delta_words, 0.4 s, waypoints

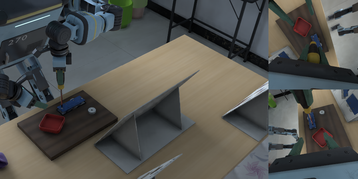R -295 969 1091, 49 71 50, 71 0 -70, 70. L -219 914 1169, -1 100 -2, -13 1 99, 29. Base. Camera 1895, 5 63 78, 100 -8 0

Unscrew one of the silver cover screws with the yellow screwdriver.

R right 0 L up 1 cw 52 close 29 B500500500
